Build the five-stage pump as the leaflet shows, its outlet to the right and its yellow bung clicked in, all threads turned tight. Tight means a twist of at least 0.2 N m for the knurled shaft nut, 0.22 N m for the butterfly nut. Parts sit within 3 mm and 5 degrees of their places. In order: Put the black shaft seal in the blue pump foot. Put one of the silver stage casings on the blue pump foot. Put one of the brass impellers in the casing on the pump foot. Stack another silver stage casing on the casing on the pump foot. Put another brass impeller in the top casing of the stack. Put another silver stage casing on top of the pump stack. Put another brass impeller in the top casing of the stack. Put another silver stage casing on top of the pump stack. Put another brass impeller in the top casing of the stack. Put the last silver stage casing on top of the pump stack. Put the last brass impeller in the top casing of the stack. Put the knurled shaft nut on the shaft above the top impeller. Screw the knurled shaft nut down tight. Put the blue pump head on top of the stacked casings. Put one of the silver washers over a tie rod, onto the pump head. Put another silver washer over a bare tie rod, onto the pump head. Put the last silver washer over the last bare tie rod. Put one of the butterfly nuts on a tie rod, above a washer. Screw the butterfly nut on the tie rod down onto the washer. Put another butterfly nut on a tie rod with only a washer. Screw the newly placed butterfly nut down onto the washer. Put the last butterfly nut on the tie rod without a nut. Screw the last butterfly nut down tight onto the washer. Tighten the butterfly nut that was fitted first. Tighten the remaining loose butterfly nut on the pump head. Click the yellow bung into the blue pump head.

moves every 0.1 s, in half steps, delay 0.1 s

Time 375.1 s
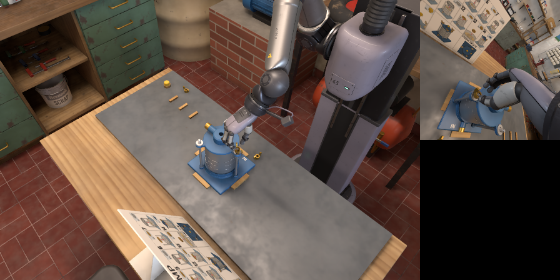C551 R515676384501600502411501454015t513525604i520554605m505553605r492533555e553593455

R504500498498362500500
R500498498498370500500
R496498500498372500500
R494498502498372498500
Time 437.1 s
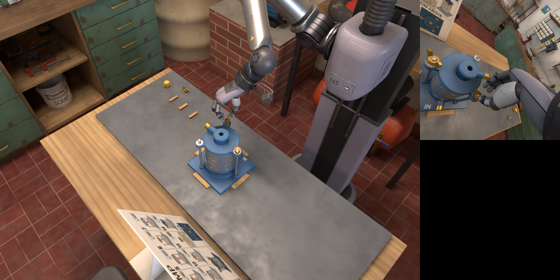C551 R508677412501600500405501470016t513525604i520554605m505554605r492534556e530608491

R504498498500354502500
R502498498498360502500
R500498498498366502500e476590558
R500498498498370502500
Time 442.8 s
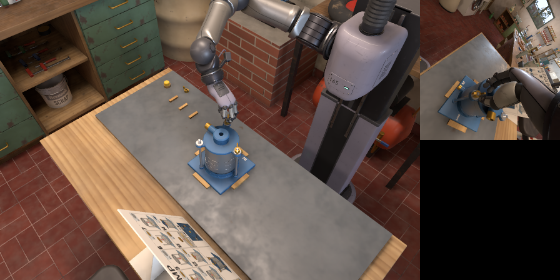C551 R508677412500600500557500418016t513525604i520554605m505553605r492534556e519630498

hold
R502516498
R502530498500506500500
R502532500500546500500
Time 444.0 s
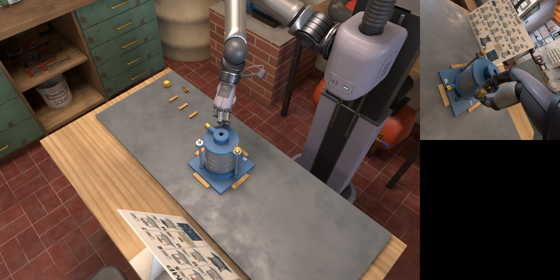C551 R508682413501600502452502412015t510525604i520554605m505553604r492534556e525623506

R504494494496648504500m500499500
R504494494496652506500t505500500m500500501e516424372
R504496494498654506500t505500500
R502496494498654504500t506500500m500501500
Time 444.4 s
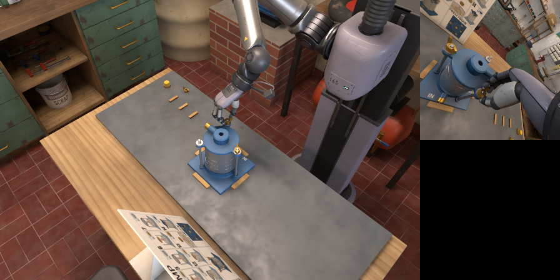C551 R508681413501600501404502472016t510525605i520554605m505552605r492534556e527613493

R502496492500654504500
R502496492500654504500t507501500m500502500
R502496492502654504500e518504380
R502494492502646502500t508502500m501502501e516510398
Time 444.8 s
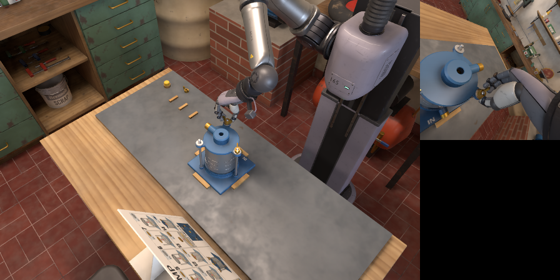C551 R509681413501600500421501561017t510524605i520554605m505552605r492534556e531606467

R500480492500608502500m501502501e524498428
R498466492t508502500m501502501e532482458
R498466492
R496474494500510502500t508503499
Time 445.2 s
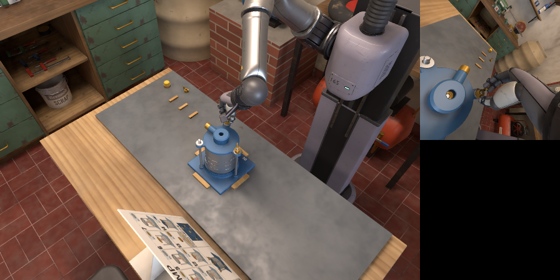C551 R509679412500600500455500589017t512524605i520554605m505554606r492534556e533606459

R498490498t501501500
Rt496499500m500499500
Rt495499500
Rt496499500
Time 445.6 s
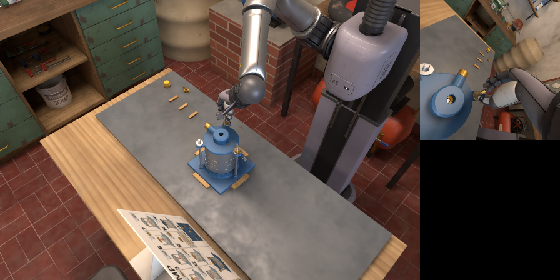C551 R508677412500600500457500591016t515526605i520554605m506554606r492534556e535604457

hold
hold
Re488508506
Re470526516
Re452544524
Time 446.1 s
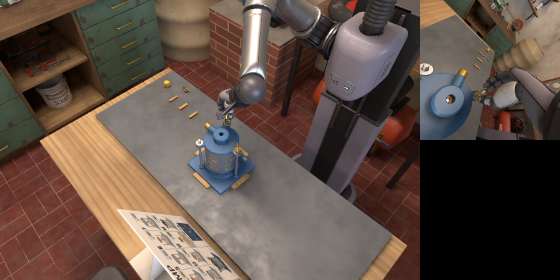C551 R508677412500600500457500591016t513525604i520554605m506554606r492534556e535605458

R502500500e444558528
Re442566526
Re446570522
Re452572518
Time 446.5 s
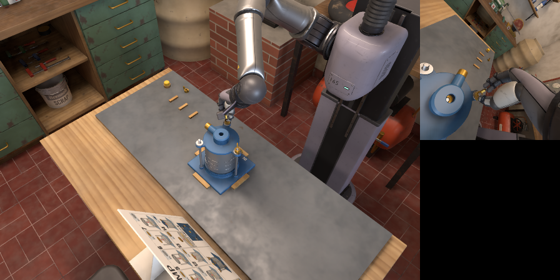C551 R508677412500600500457500590016t513525604i520554605m506554606r492534556e525615462

Re464558514
hold
hold
hold
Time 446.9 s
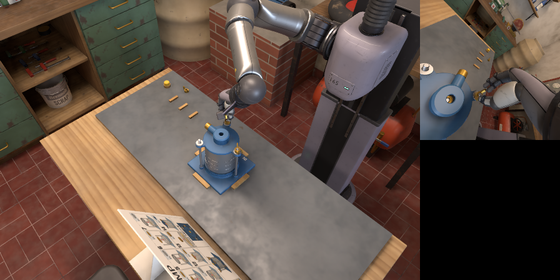C551 R508677412500600500457500590016t513525604i520554605m506554606r492534556e521622464

hold
hold
R500484504500486500500t500495500i500505500m499505499
R496472512500470500500e512468526
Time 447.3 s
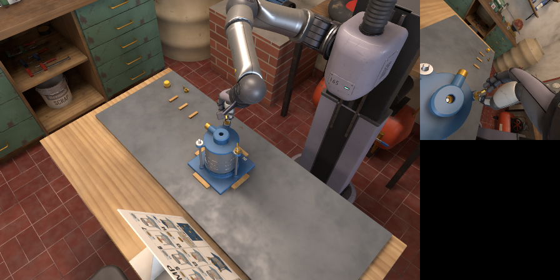C551 R508677412500600500457500590016t513525604i520554605m506554606r492534556e521622464

R486464526500450500500m500504500e514456554
R480466542500434500500e508466582
R470480560500424500500
R462498574500418500500
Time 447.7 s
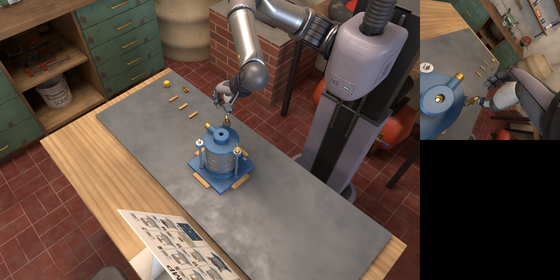C551 R506672416500600500435500576025t513520604i520559605m506559605r492534556e522617470

R456516586500416500500
R454530594500416500500
R452542600500416500500
R452552602500416500500
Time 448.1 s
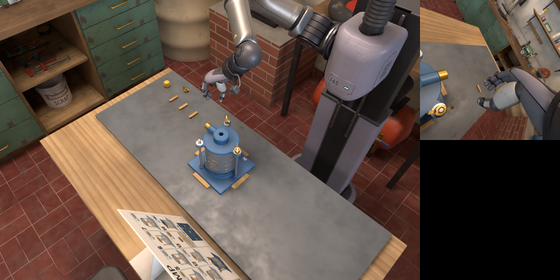C551 R498675430500600499408501540026t513520604i520559605m506559605r492534556e521621493

R452558604500416502500
R452564606500416502500
R452566608500416502500e588702626
R452568608502418502500e604688600
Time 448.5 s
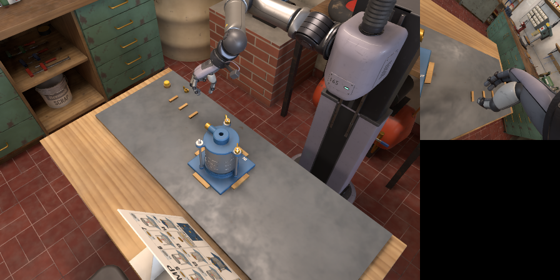C551 R490684447501600499400501495026t513520604i520559605m506559605r492534556e527643520

R450568610502418502500
R450568614502418504500
R450568614500418502500
R450568614500418502500
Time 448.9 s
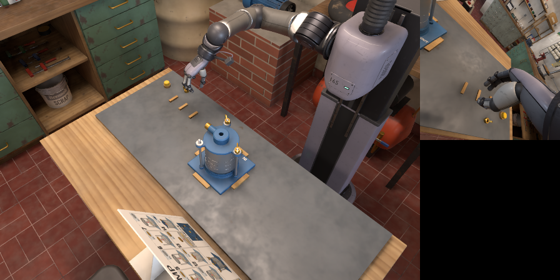C551 R482694464501600500412501452026t513520604i520559605m506559605r492534556e542669533

R452568612500420502500e536536508
R454564608500422504500e514520500
R460554592500432504500e498510494
R470542572500444504500
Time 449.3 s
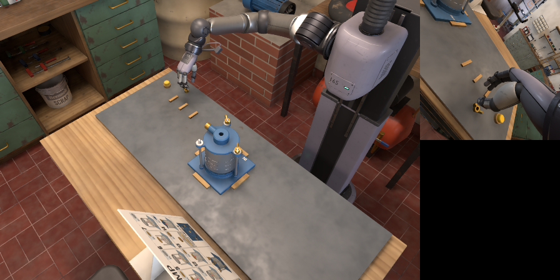C551 R475705482501600500440500420026t513520604i520559605m506559605r492534556e550677536

R482526544500464502500
R492512522
hold
hold
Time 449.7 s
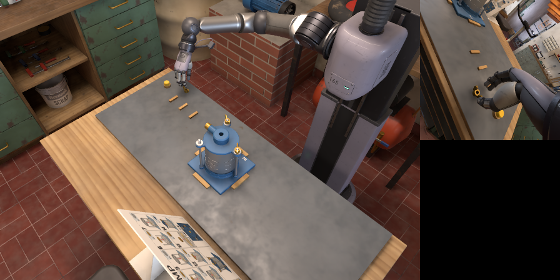C551 R472710489500600499457499410026t513520604i520559605m506559605r492534556e548677535

hold
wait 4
R498514492
R498528488502500500500
R496538486
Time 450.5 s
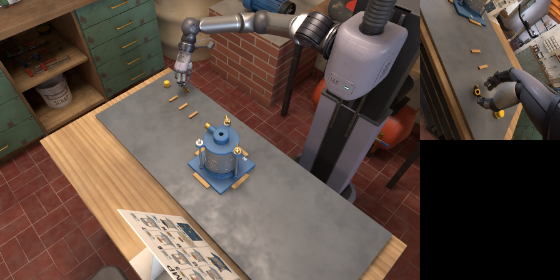C551 R471711489500600500458500409026t513520604i520559605m506559605r492534556e548676534

R498538486502502500500
R500534490
R500530494
hold
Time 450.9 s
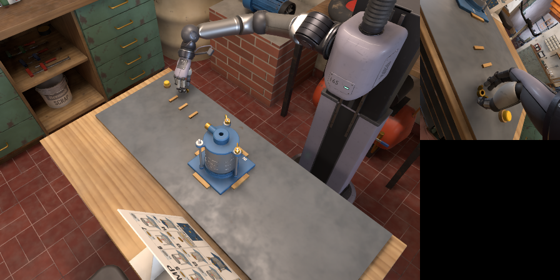C551 R471716487500600500457501410026t513520604i520559605m506559605r492534556e548676534

R500512498
hold
hold
R502498498
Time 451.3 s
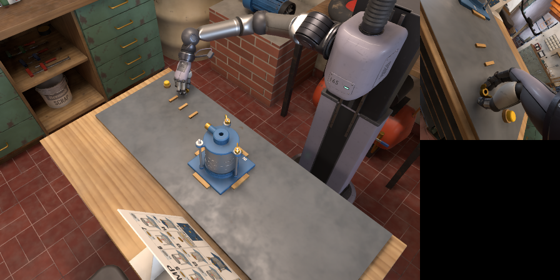C551 R471719487500600500457500410026t513520604i520559605m506558605r492534556e548677534

hold
Rt500505500i500496500m500495500
hold
Rt500505500i500496500m500494500
Rt500504500i500495500m500494500
Rt500504500m500494500
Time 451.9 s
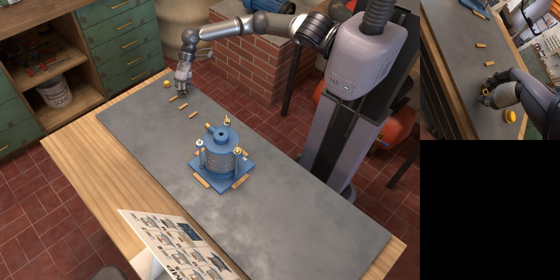C551 R471719487500600500457500410016t513525604i520555605m506553606r492534556e548677534

Rt500504500i500495500m500494500
Ri500495500
Rt500499500i500497500m500500499
Rt500507498i499498499m499497498r500500499
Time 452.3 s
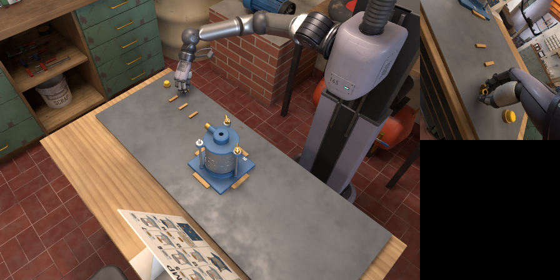C551 R471719487500600500457500410010t513527605i521550606m506548606r492534556e548677534

Rt501513496i499497498m499494497r500500497
hold
Rt501511497i499496499
Ri499495499r500500498
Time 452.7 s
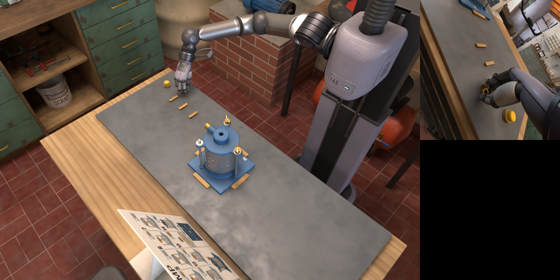C551 R471719487500600500457501410008t513529604i520551605m505548605r492534553e548677534

Rr500500498
Ri499494498r500500498
Rr500500498
Rr500500498
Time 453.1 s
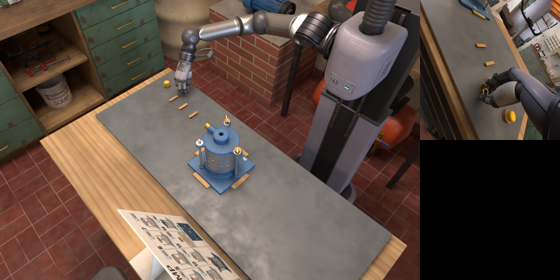C551 R471719487500600500457500410008t513529605i520550605m505548605r492534551e548677534

R502496498t501511496r500500498
R500484494500496502500r500501498
R500468486500492502500e488494496
R496452456500480500500e468478488
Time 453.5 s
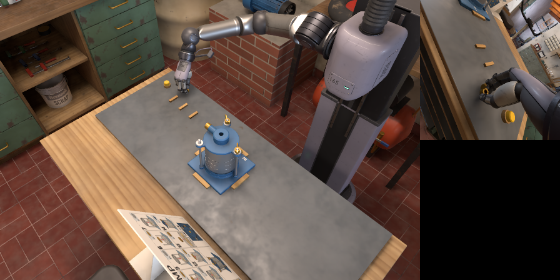C551 R471717486500600500459500409007t513529604i520550605m505547605r492535548e547676534

R492446424500468500500
R486444392500458500500r500501499
R484444372500452500500e406366454
R482444366500450500500t500512497i498494498m500494498e400322430
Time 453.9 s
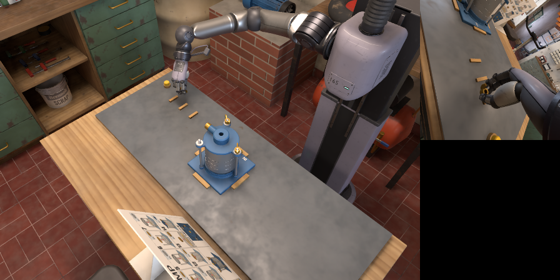C551 R469710475500600500474500403007t513529604i520550605m505547605r492535547e541671531

R482446364502452500500t500513495i498493497m500493497e406308398
R484450362500452500500t501514495
R486450356500452500500
R494450350498450500500
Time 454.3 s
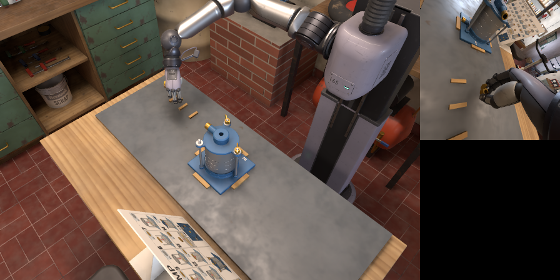C551 R466700452500600501504501400007t513529604i520550605m505547606r492536547e523639513

R502448348498448500500
R514446352498446500500
R526442356498446500500
R540440362498446500500
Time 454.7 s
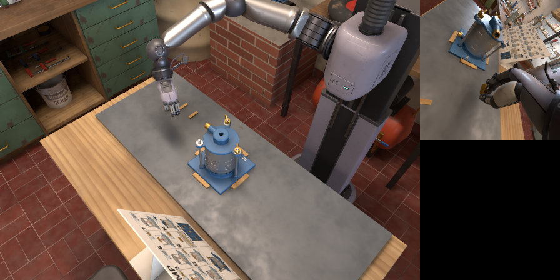C551 R466692429500600501533501405007t513529604i520550605m505547606r492536547e516633490

R552436370500448500500
R564434378500448500500
R574434386500448500500
R580442394500448500500
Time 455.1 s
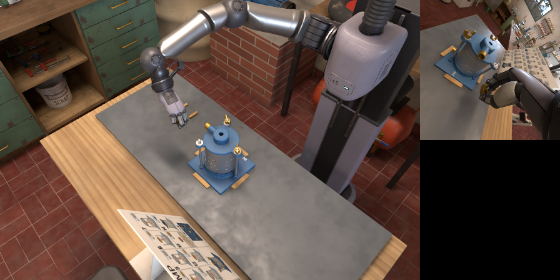C551 R473683411500600501555501417007t513529604i520550605m505547606r492536547e515632476

R578454402500450500500
R566478420500454500500
R550502442500460500500
R530510466500472498500
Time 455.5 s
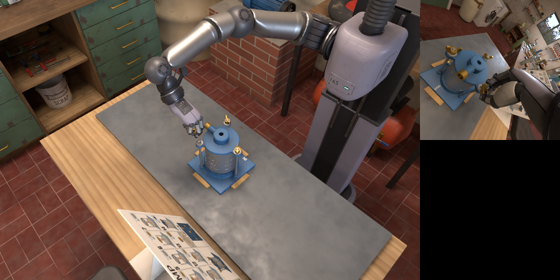C551 R484677396499600501575501434007t513529604i520550605m505547606r492536547e518631460

hold
R508502494
hold
hold
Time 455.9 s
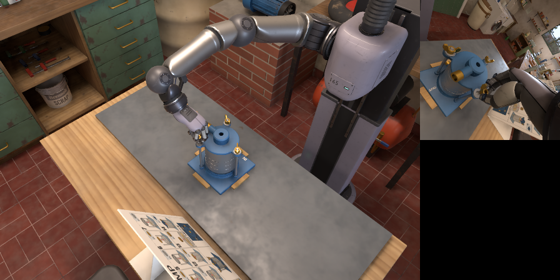C551 R487679393500600501581500442007t513529604i520550605m505547606r492536547e519633454

hold
Rt500513496
hold
hold
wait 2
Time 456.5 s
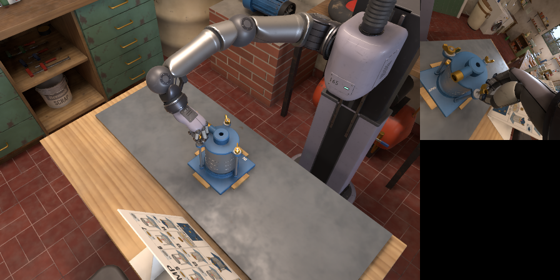C551 R487679393500600501581500442007t512529604i520550605m505547606r492536547e519633454

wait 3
Re496510508
R504496500e492520514
Re490524512
Re490526510
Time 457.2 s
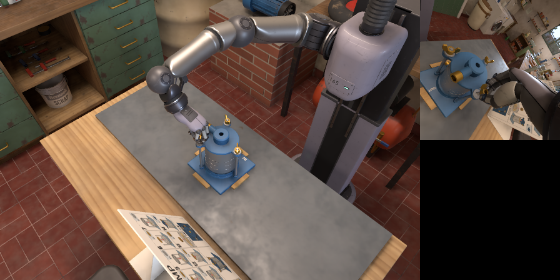C551 R487678393500600501581500442007t512529604i520550605m505547606r492536547e519634455

R502498500500500502500e492526510
Re492524508
hold
hold
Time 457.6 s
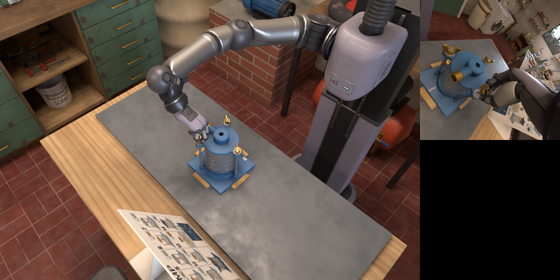C551 R487678393500600501581501442007t512529604i520550605m505547606r492536547e517639456

hold
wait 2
R504502502498500500500
R506506502
R506512502
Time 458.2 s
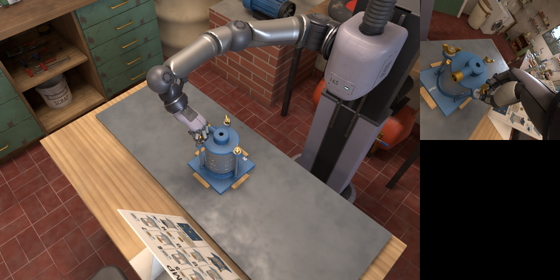C551 R487678393500600501581501442007t512529604i520550605m505547606r492536547e517639457

R506512502
R504510500
hold
hold
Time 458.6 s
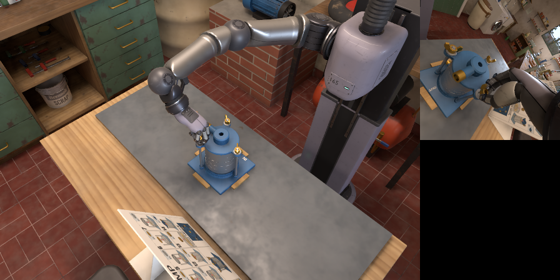C551 R487680393500600500581500442007t512529604i520550605m505547606r492536547e516640458

hold
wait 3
R504502500
R504504500
hold
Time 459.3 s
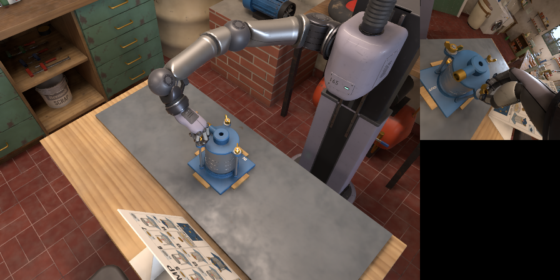C551 R487681393500600500581500442007t512529604i520550605m505547606r492536547e516640458

R504502500
hold
hold
R502500500500540500500
R502500500500582500500
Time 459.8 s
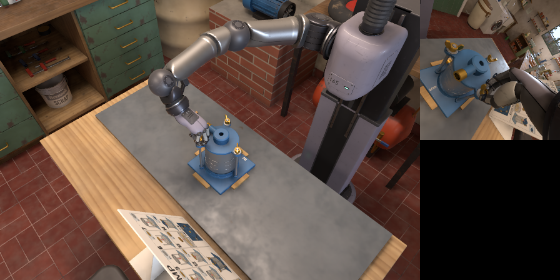C551 R487682393500600500581500442007t512528605i520550605m505547605r492536547e516640459

R502500502500616500500t501515495i499494499e484474630
R502498502498630498500
R504498502498634498500
R506498500496636500500
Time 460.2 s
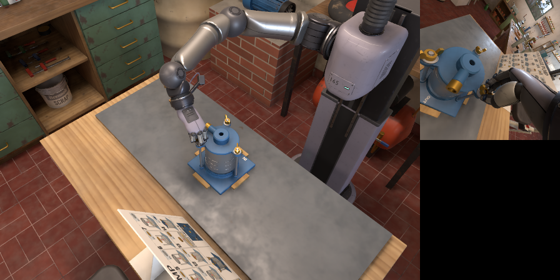C551 R487682393499600502534502406006t510530604i520550606m505547605r492536547e514635479

R508498498496634500500
R510500496496630500500t505512496i498493497e550380498
R508500496496628500500e580346444
R506498498498628500500
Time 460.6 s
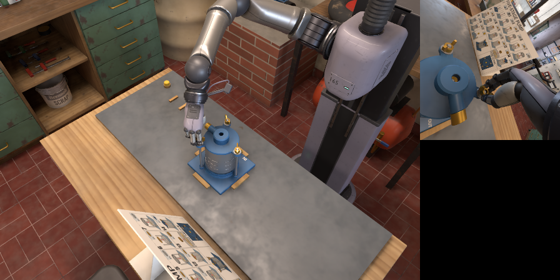C551 R487682393500600501472501404006t509529604i520549605m505547605r492536547e518625484

R504496500498632502500t509514495i500496498
R502496502500636502500
R502496500500638504500
R502496498500638504500e574482374
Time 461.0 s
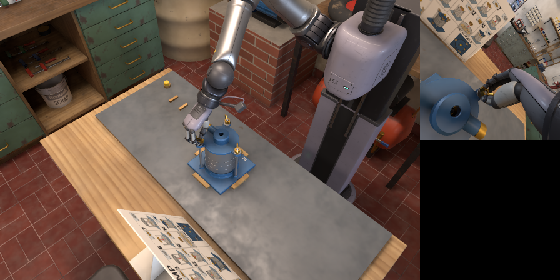C551 R487682394502600500417502445006t508530604i520549605m505548605r492536547e533603467

R502496496500638504500t508513496i498493498m499492496
R502496496500634504500
R502496494500604502500
Rm500495498
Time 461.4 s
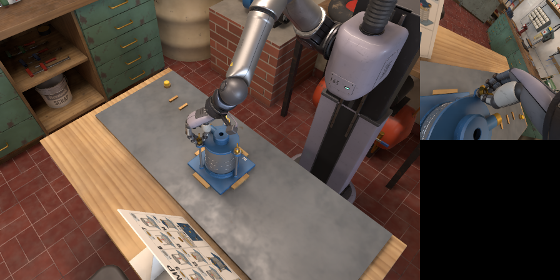C551 R487682394501600499401501516006t511529604i520549605m505546605r492536547e543602449

hold
R502496494500510502500
hold
hold
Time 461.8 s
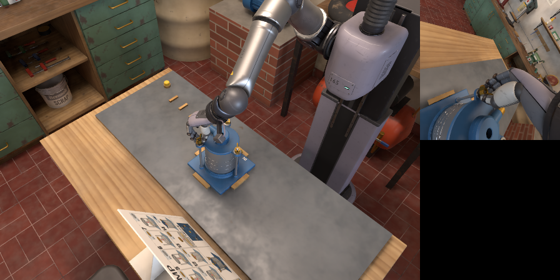C551 R488682394501600499409501541006t511529604i520549605m505546605r492536547e545605443

Rt507515495
Rt507512496i499494498m500495498
Rt503505499i499497499m500498499
R500496494t500499500i500501500m500501500
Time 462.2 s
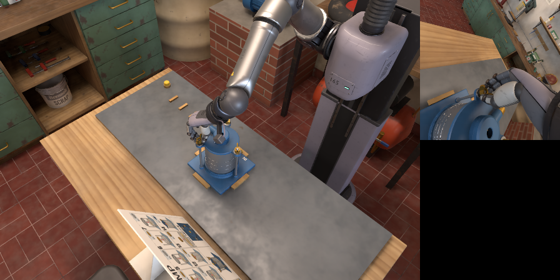C551 R488682394500600499409500542006t511529604i520550605m505546605r492536547e545605442

Rt500498500i500502500m500502500
Rt500497500i500503500m500503500
Ri500503500m500504500
Rt500498500i500501500
hold
